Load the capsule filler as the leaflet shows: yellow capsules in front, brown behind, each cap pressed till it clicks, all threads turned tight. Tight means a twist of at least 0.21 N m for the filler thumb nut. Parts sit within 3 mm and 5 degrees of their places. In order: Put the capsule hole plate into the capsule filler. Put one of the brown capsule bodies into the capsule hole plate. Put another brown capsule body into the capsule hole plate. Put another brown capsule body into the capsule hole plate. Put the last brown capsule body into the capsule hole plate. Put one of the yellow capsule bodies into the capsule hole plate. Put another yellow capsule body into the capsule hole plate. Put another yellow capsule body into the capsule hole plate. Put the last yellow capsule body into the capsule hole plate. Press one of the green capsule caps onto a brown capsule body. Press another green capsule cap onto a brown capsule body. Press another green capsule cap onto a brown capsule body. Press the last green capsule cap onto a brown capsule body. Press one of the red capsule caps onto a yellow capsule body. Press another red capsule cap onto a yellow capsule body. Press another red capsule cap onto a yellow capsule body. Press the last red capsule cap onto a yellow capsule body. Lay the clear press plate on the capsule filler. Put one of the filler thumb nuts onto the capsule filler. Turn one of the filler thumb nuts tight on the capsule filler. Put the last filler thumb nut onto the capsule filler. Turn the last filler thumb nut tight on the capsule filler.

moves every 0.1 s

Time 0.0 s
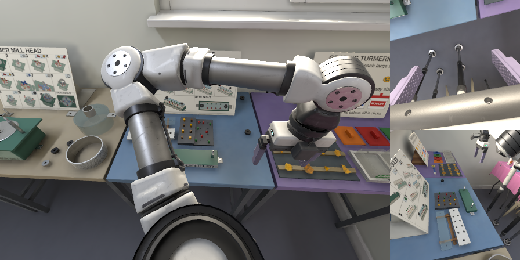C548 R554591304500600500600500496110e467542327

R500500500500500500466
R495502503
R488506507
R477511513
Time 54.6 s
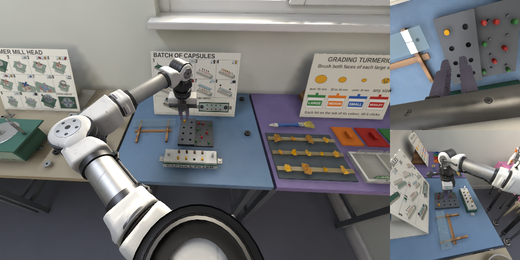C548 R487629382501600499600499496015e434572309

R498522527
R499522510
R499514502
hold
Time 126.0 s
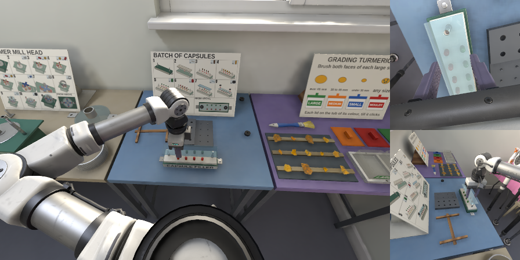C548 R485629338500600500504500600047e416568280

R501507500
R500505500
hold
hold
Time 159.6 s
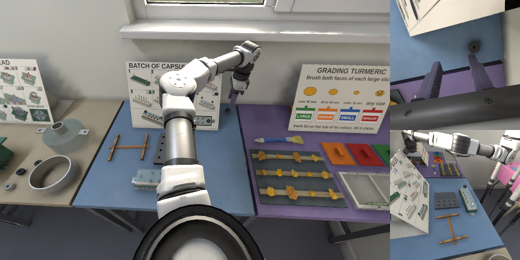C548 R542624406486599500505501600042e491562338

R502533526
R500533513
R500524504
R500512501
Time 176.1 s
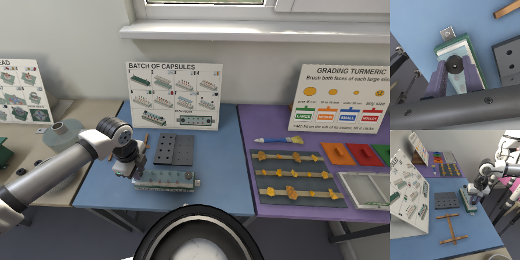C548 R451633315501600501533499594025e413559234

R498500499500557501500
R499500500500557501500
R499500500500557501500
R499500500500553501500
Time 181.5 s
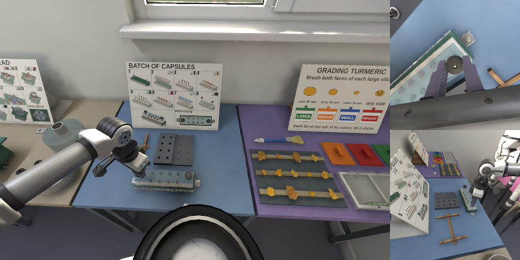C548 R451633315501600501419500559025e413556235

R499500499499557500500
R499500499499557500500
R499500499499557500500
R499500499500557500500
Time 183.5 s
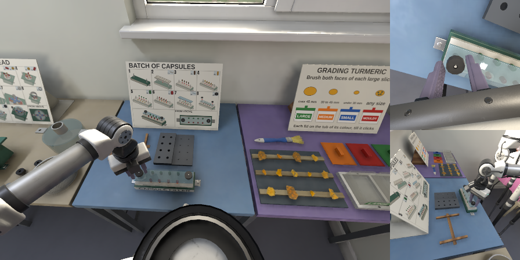C548 R450633315500600500581500559034e413560234

R500500500500443500500e500498500
R500500500500442500500
R500500500501442500500
R500500500500443500500
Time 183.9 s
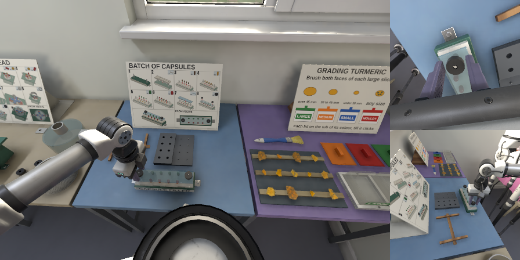C548 R451633315500600500508500600034e413559234

R500500500500443500500e500498500
R500500500500443500500
R500500500500443500500
R500500500500443501500
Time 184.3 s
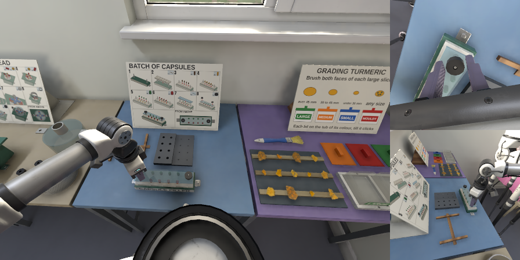C548 R450633315500600500430500571034e413557235

R500500500500443501500
R500500500501443500500
R500500500501443500500e501498499
R500500500500443500500
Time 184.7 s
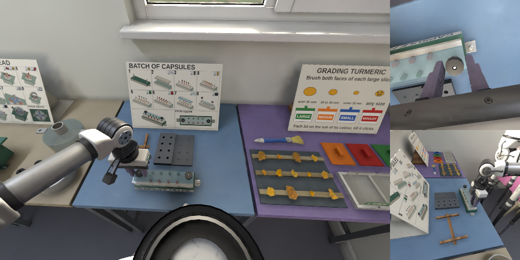C548 R450633315500600500400500494034e414555235

R500500500500443500500
R500500500500443500500
R500500500500443500500
R500500500500442500500e501495501
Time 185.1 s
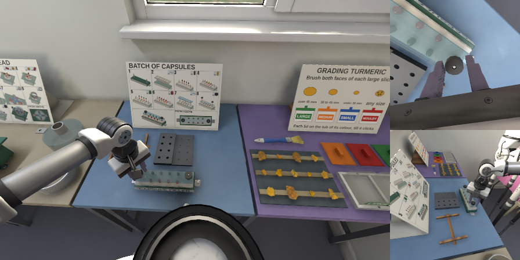C548 R450633315500600500439500420034e414552235

R500500500500442500500
R500500500500443501500
R500499500500456501500
R501499500500479500500
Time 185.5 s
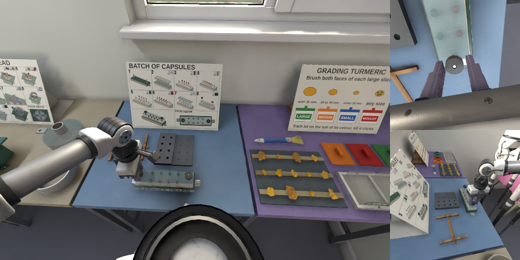C548 R450633315500600500506500400034e415549236

R500500500500494500500
hold
hold
R500500500500501500480
hold
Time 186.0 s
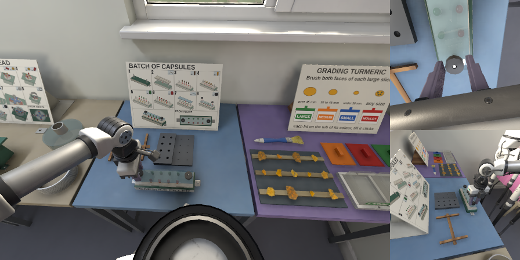C548 R450633315500600500508500400034e415549236

hold
hold
hold
hold
R500500500500513500500
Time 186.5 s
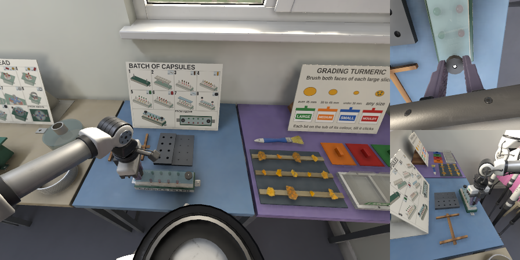C548 R450633315500600500508500400025e415549236

R500500500500536500500e498509497
R500500499500553500500
R500500499500558500500
R500500499500558500500
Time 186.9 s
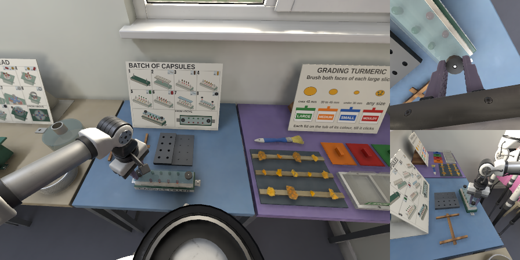C548 R450633315500600500443500418025e414552235

R500500499499559500500
R500500499499559500500
R500500499499559500500
R500500499499559500500
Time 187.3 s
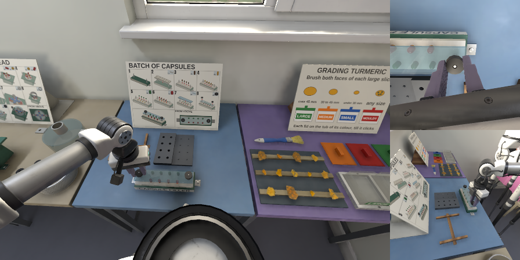C548 R451633315500600501400500491025e414554235

R499500498499558500500
R499500498499558500500
R499500498499559501500
R499500499499559501500
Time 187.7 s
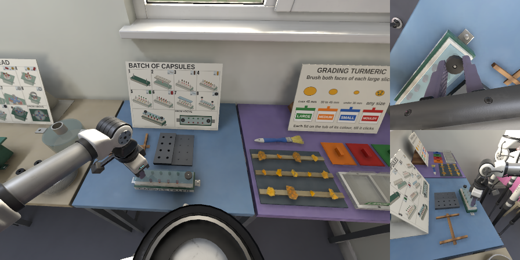C548 R451633315501600501430500571025e413557234

R499500499499558501500
R499500499499558501500
R499500499500559501500
R498500499500559501500e499507498
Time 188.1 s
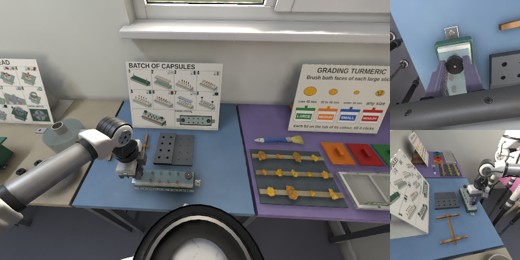C548 R451633315501600500510499600025e413558234

R498500499500559501500
R499500499500550501500
R499500500500536501500
R499500500500526501500
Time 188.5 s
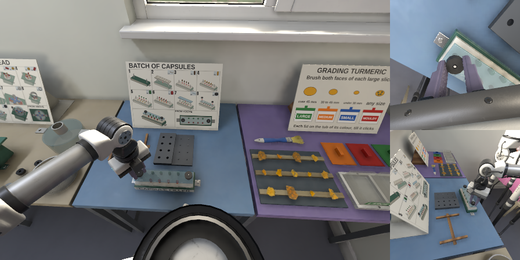C548 R451633315501600500573499568025e413560234

R499500500500522501500
R499500500500521500500
R499500500500522500500
R499500500500519500500
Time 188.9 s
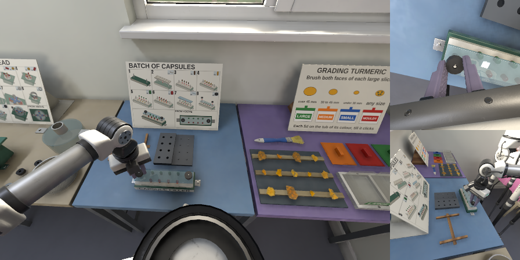C548 R451633315501600500591499541025e413561234

R499500500500513500500
R499500500500509500500
R500500500500499500500
hold
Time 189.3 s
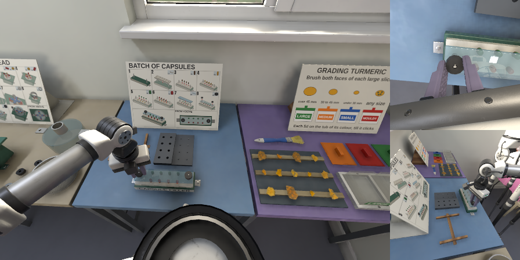C548 R451633315501600500595499531025e413561234

hold
hold
hold
R500500500500499500517
hold
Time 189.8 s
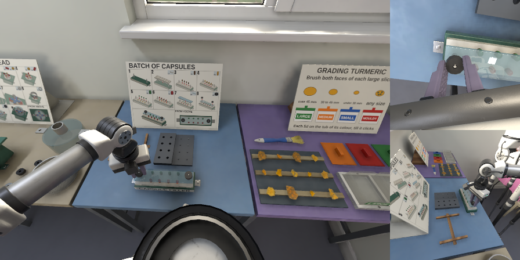C548 R451633315501600500595499533026e413561234

hold
hold
R500499500
R500492500
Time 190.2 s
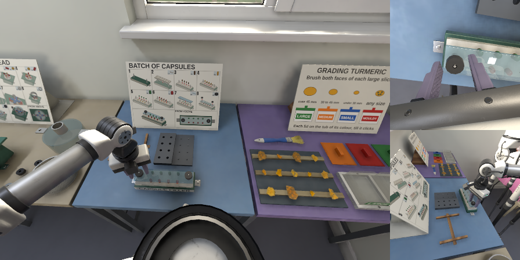C548 R451633315501600500594499533042e413561234

R500483500
R500471498
R500460496
R500453493
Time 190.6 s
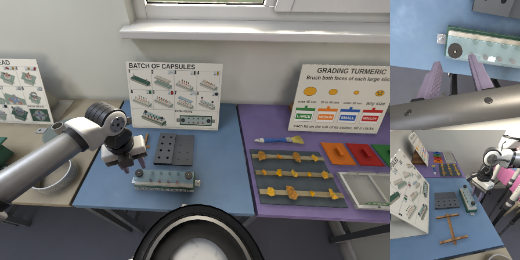C548 R451618314500600500594500533042e414555232

R500452490
R500461490
R500473492
R501486496
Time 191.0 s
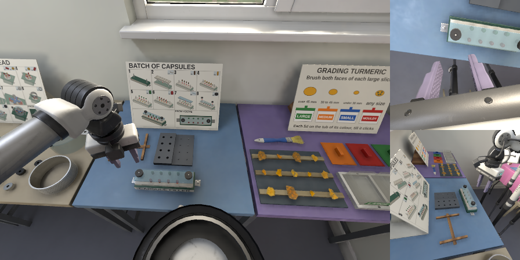C548 R450603310500600500594500533042e417548227

hold
R500500500
hold
hold
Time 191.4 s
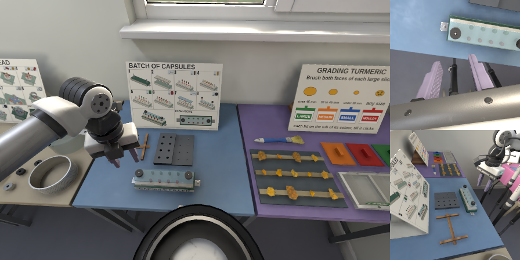C548 R451603310500600500594500533042e417548226

hold
hold
hold
hold
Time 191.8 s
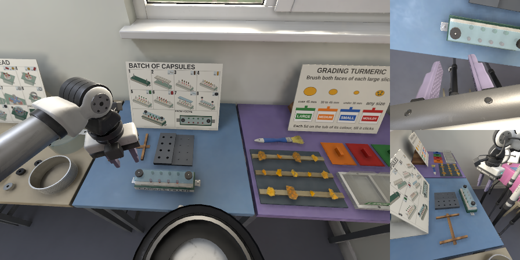C548 R451603310501600500594499533042e417548226

done
